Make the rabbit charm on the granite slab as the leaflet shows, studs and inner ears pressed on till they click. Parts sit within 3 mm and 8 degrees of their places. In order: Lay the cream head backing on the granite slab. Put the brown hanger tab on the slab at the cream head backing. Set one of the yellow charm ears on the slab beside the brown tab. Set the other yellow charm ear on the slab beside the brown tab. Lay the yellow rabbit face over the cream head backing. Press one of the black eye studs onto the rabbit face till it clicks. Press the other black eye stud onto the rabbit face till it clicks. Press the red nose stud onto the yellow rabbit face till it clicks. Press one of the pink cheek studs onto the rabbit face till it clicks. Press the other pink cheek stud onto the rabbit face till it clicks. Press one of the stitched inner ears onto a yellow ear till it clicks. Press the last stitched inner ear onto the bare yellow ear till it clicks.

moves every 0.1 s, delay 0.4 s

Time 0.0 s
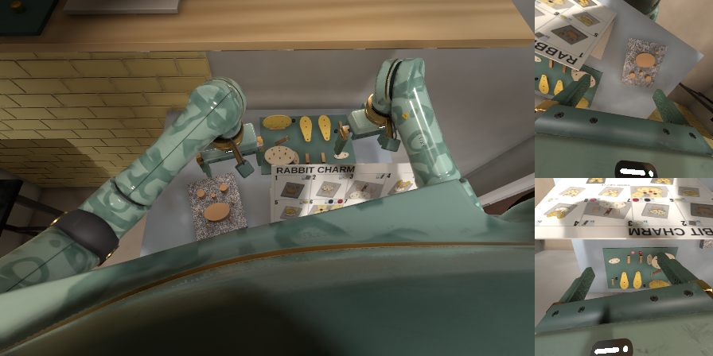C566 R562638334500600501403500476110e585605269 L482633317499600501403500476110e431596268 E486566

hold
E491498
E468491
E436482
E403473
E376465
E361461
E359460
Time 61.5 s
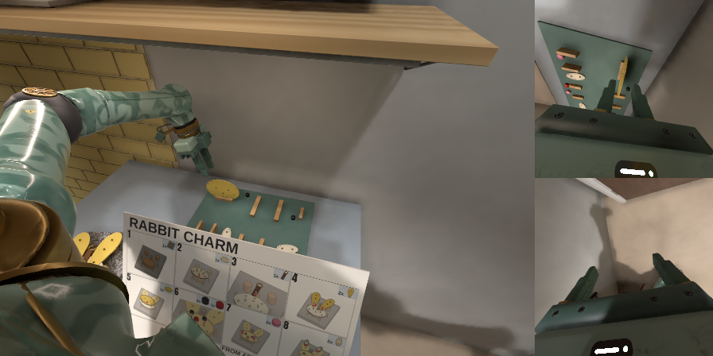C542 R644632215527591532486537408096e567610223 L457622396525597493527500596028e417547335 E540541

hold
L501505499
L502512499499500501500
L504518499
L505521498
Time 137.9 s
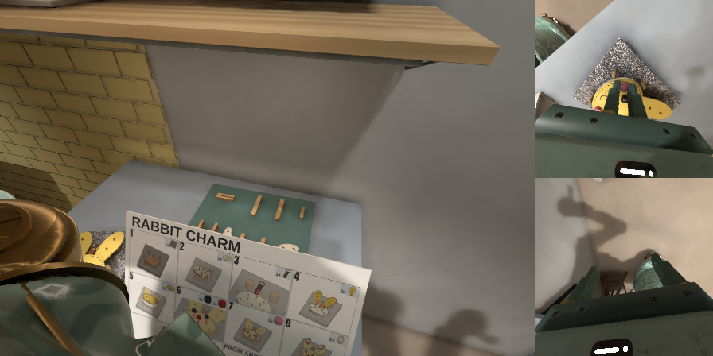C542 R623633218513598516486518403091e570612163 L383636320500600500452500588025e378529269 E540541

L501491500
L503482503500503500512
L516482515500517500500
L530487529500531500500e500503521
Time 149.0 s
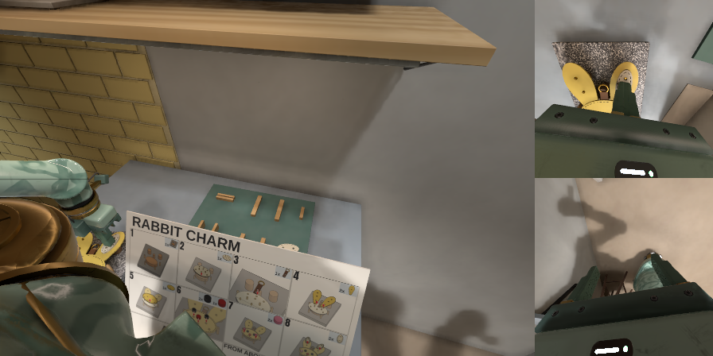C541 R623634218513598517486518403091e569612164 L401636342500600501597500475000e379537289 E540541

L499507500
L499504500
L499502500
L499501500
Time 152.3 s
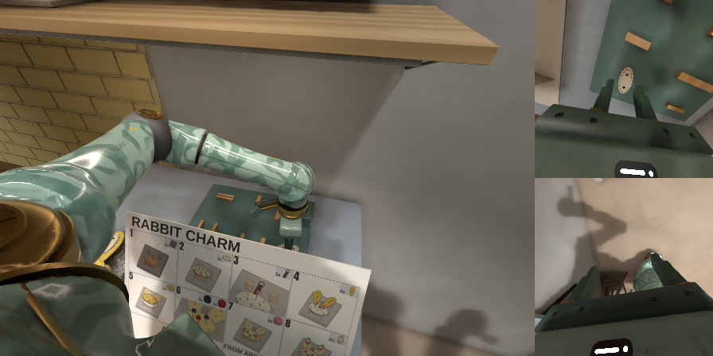C542 R623633218514598516486518403091e570612163 L516642345500600500510500599035e449560343 E540541

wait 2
L500504501
L500509502
L500513502
L500513501
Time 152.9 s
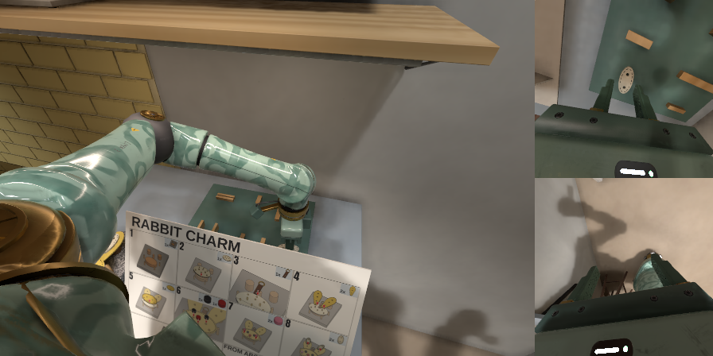C542 R623633218513598516486518403091e570612163 L516642345500600500510500599035e449560343 E540541

L500510501
L500507500
hold
L500501500
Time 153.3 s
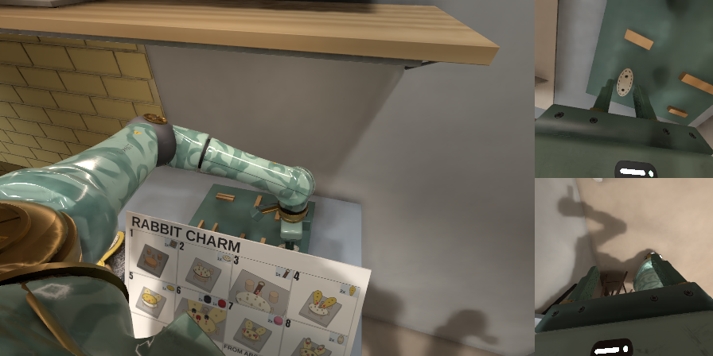C542 R623633218513598516486518403091e570612163 L516646345500600500510500599035e450562343 E540541

hold
L500500500500500500497
hold
L500500499500500500497
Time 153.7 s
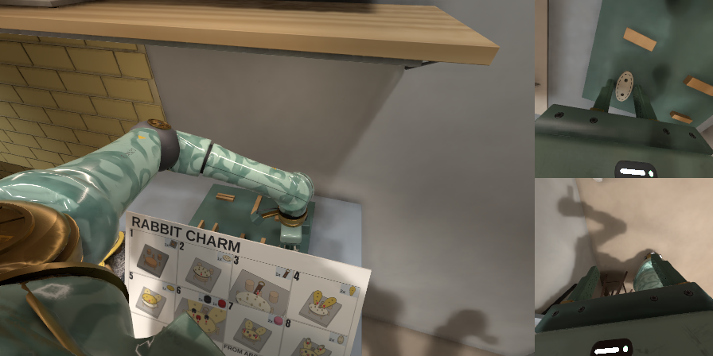C542 R623633218513598516486518403091e570612163 L516649345500600500510500599035e451564343 E540541

hold
L500500499500500500497
hold
L500499500500500500497
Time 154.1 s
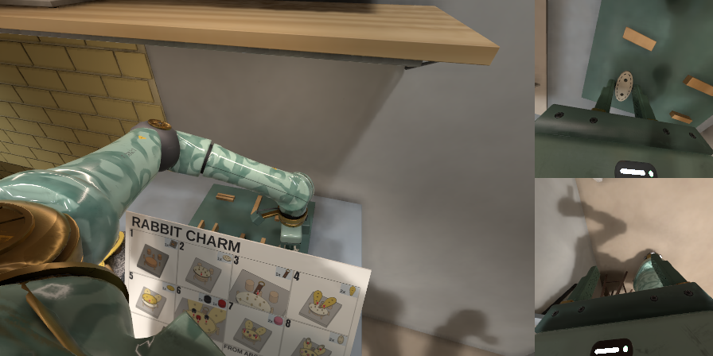C542 R623633218513598516486518403091e570612163 L517649346500600500510500599029e451564343 E540541

hold
hold
L499500500
hold
hold
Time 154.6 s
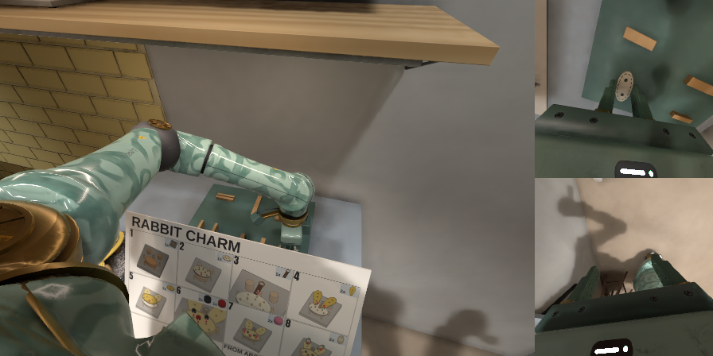C542 R623633218513598516486518403091e570612163 L517649345500600500510500599026e451564343 E540541

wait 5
L498492500500501500500
L492483502500503500500
L477478506500508500500
L460478511500513500500
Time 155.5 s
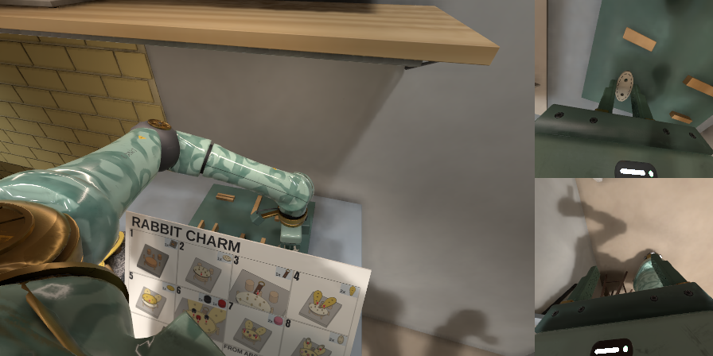C542 R623633218513598516486518403091e570612163 L516649346500600500510500599026e451564343 E540541

L450480513500515500500
L446484513500515500500
L444488512500515500500
L443490510500515500500
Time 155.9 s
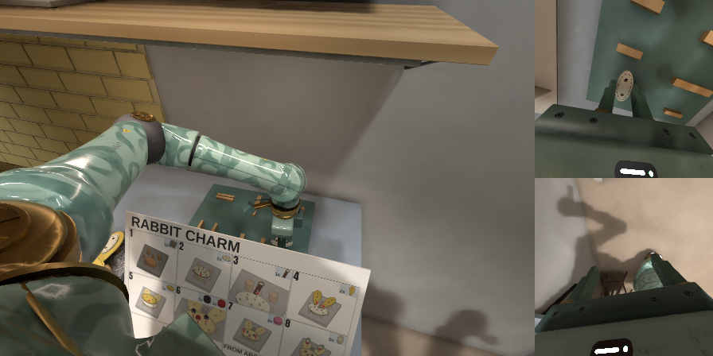C542 R623633218513598516486518403091e570612163 L507641348500600500521500598026e440558343 E540541

L443490509500515500500
L442491507500515501500
L442493505500514501500
L442494503500514500500
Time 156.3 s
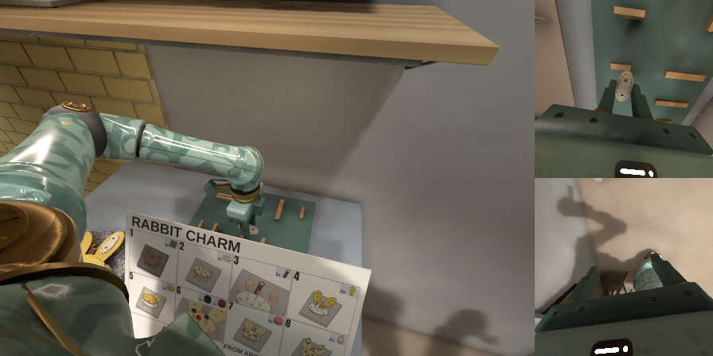C542 R623633218513598516486518403091e570612163 L483635354501600501543499590026e418552336 E540541

L442494501500515500500
L441494499500515500500
L441495496500515500500e473486466
L442496494500514500500e475489464
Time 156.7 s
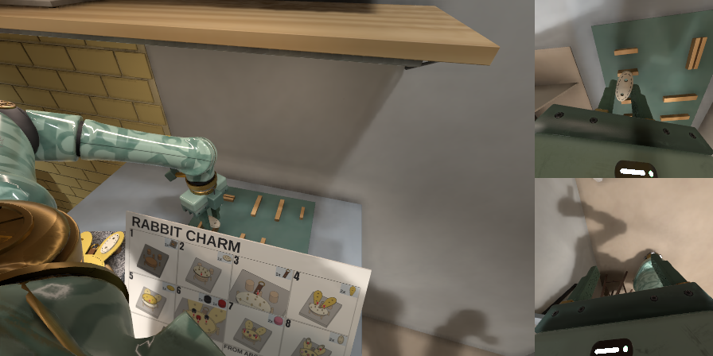C542 R623633218513598516486518403091e570612163 L458632356500600501561499579026e401546324 E540541

L442497492500514500500
L442497490500515500500
L442498488500515501500
L443498486500515501500e486494465
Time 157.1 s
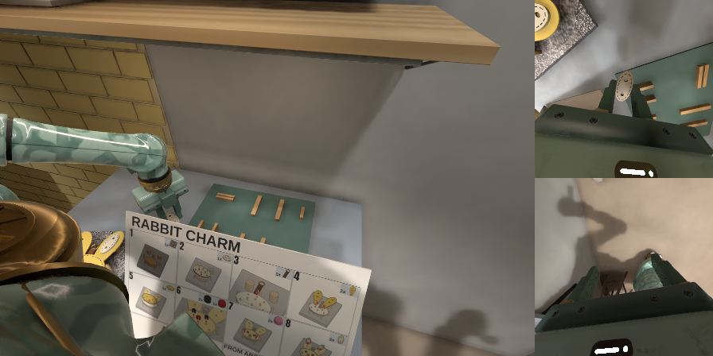C542 R623633218513598516486518403091e570612163 L433630355500600500577499564026e389539309 E540541

L444499485500515500500e488498466
L445500484500515500500e491498470
L451502484500515501500e493501473
L459503486500513501500
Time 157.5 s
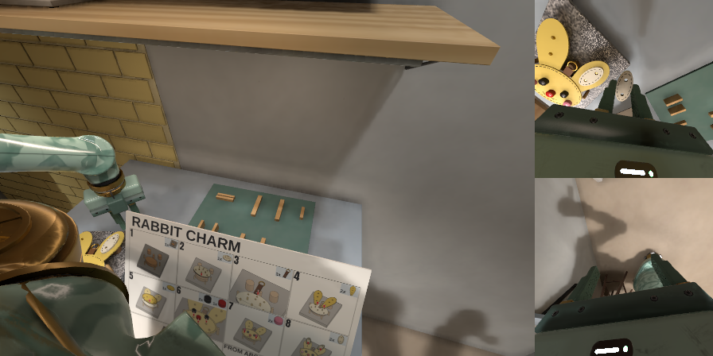C542 R623633218513598516486518403091e570612163 L408629350500600500589500546026e382535294 E540541

L472504490500508500500
L484505494500504500500
L493503498
L497501500
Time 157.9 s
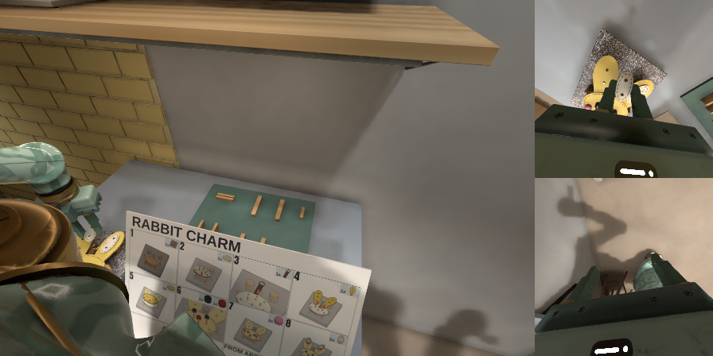C542 R623633218513598516486518403091e570612163 L387630343500600500596500527026e378536283 E540541

L499500500
hold
hold
hold
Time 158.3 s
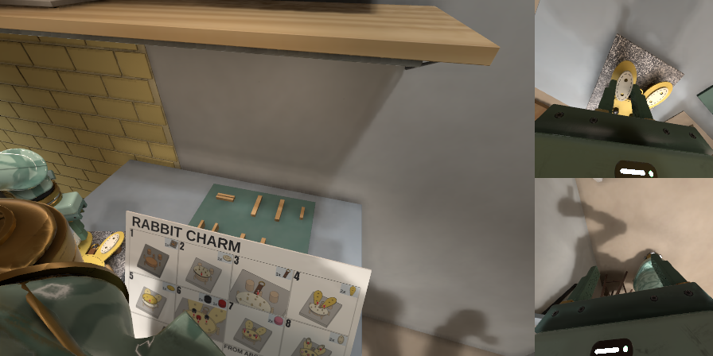C542 R623633218513598516486518403091e570612163 L382631342500600500597500523026e378537281 E540541

L500500500500501500500
hold
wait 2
L501504499
L501508499500499500500
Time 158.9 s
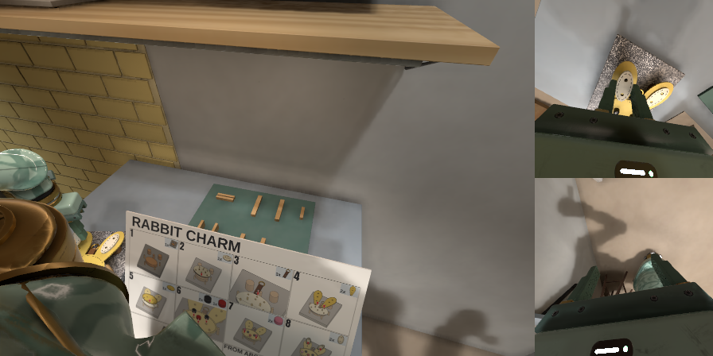C542 R623633218513598516486518403091e570612163 L382632342500600500597500522026e378537281 E540541

L500510499
L500510499
L500507500
L500505500
hold
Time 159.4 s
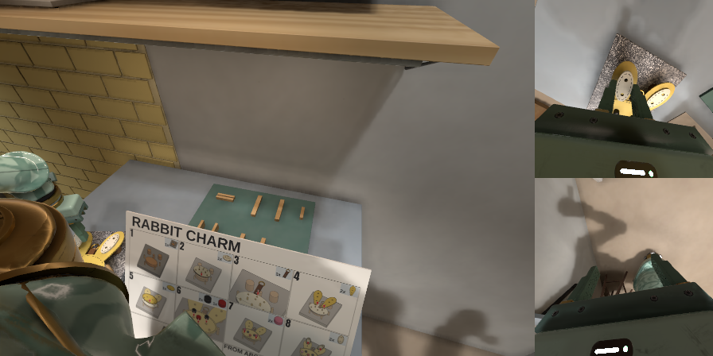C542 R623633218513598516486518403091e570612163 L382634342500600500597500523026e378538282 E540541

hold
hold
hold
hold
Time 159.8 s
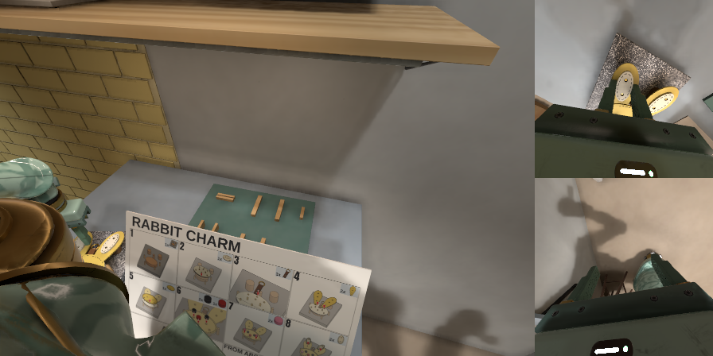C542 R623633218513598516486518403091e570612163 L382637342500600500597500523026e378539284 E540541

L500500499500500500508
L500499499
L500497500
L500496500
L500495500
L500495500
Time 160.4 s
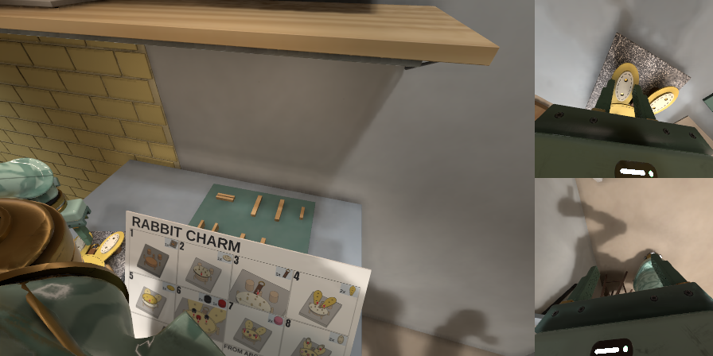C542 R623633218513598516486518403091e570612163 L383637341500600500597500523034e378539283 E540541

hold
L500498499
L500499499500500499466
hold
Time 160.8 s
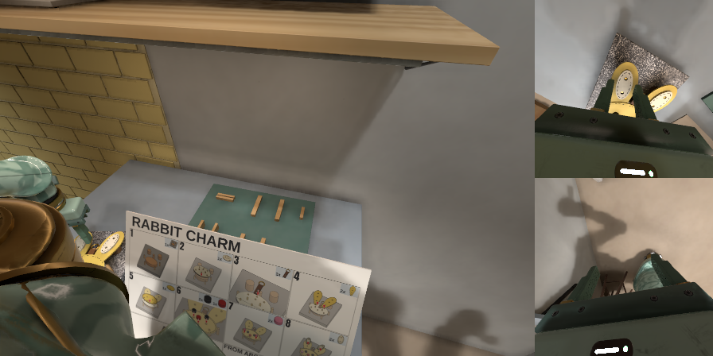C542 R623633218513598516486518403091e570612163 L382635342500600500597500523034e378538283 E540541

hold
hold
hold
L500503500
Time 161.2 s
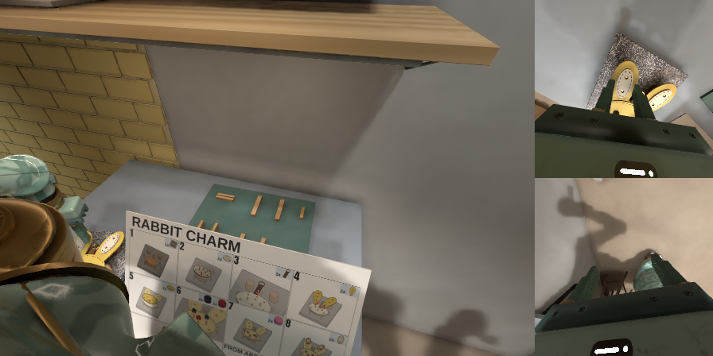C542 R623633218513598516486518403091e570612163 L382634341501600500597499523001e378538282 E540541

L500507500
hold
L500503500
L500503500500500500500
hold
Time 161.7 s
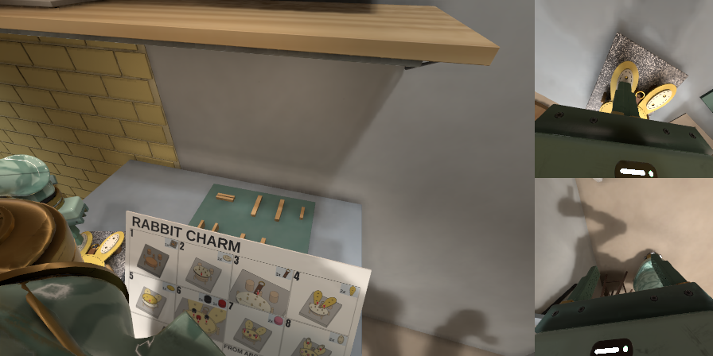C542 R623633218513598516486518403091e570612163 L382635341501600500597499523000e378538283 E540541

hold
L500506500500500500500
L500508500
L500511500
L500514500
L500514500
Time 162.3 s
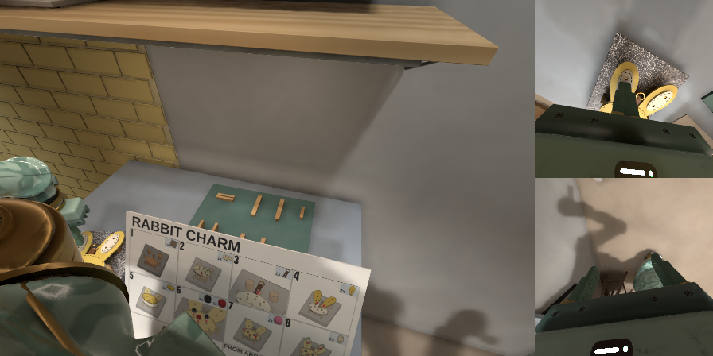C542 R623633218513598516486518403091e570612163 L382636342500600500597500523000e378538283 E540541

hold
L500510500
L500507500
L500504500
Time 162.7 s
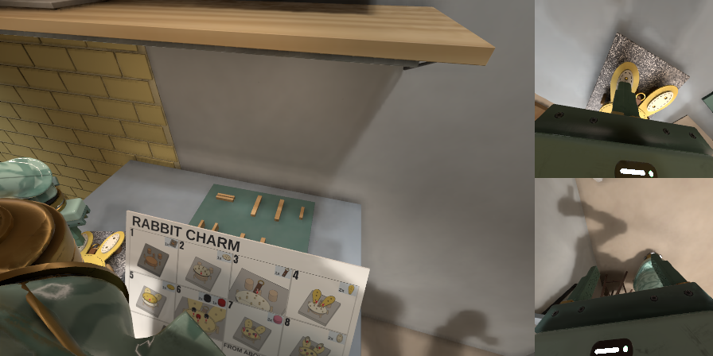C541 R623634219513598517486519403091e569612164 L382636342500600501597500523000e378539284 E540541

L500501500e499504496
Le499504497
hold
hold
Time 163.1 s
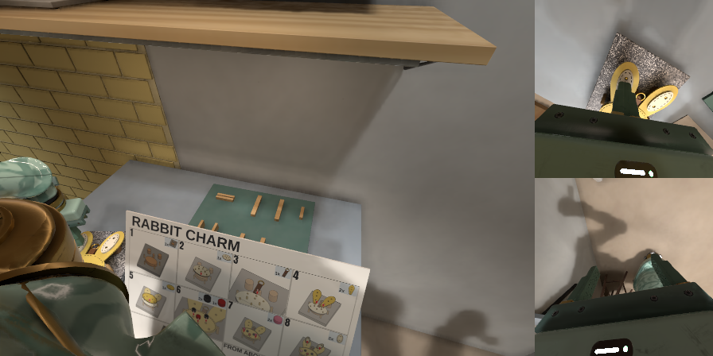C542 R623634218513598516486518403091e570612163 L382636342500600500597500523000e378538283 E540541

hold
L501491500
L502479498500500500540
L507464491500500500540
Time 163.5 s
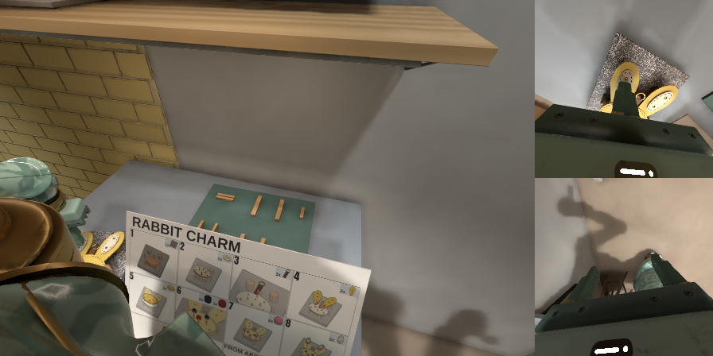C542 R623634218514598516486518403091e570612163 L382636342500600500597500523000e378539282 E540541

L512453484500500500540
L517455478500500500540e501475469
L520464475499500500540
L516478480499500500537
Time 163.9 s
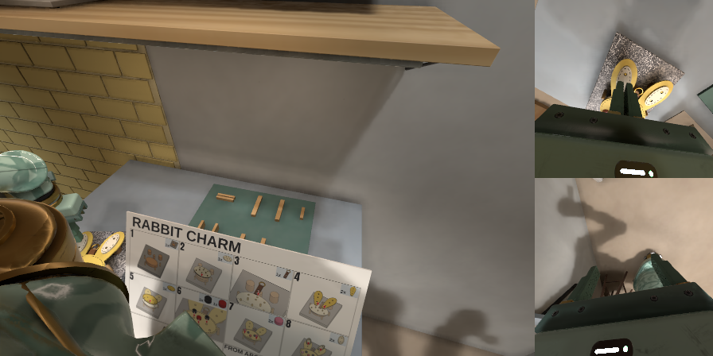C542 R623633218514598516486518403091e570612163 L384628340500600501597500523034e378534278 E540541

L511490486
L506498493
L502500497500500499500
hold
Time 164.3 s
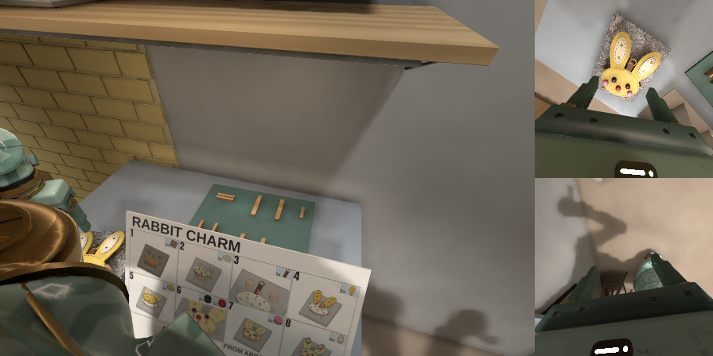C542 R623633218513598516486518403091e570612163 L391612331499600501597501523110e379524267 E540541

hold
hold
hold
hold
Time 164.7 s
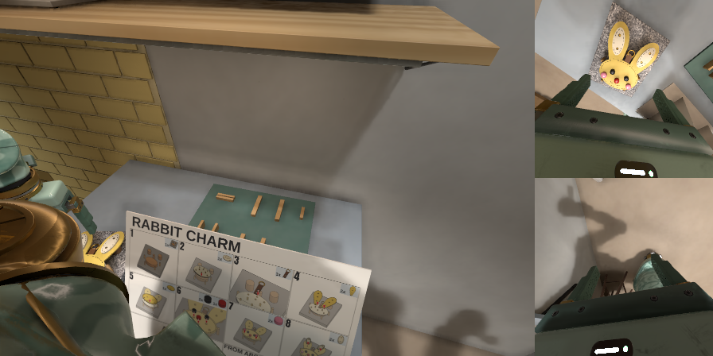C542 R623633218514598516486518403091e570612163 L392611329500600501597500523110e379524265 E540541

hold
hold
hold
hold
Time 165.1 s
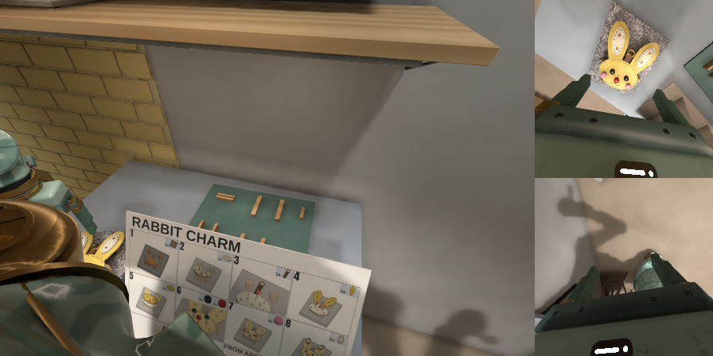C542 R623633218514598516486518403091e570612163 L392611329500600501597500523110e379524265 E540541

hold
hold
hold
hold
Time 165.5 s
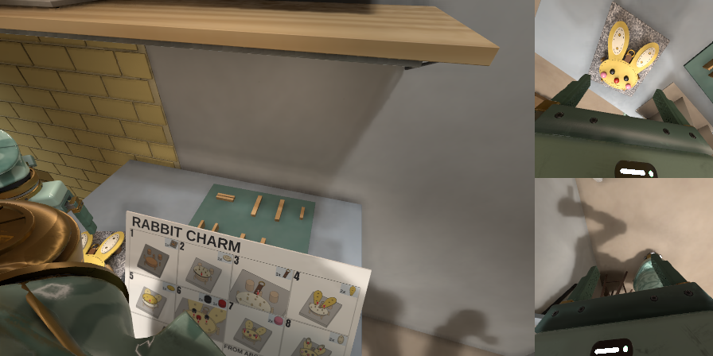C542 R623633218513598516486518403091e570612163 L392611329500600501597500523110e379524265 E540541

done
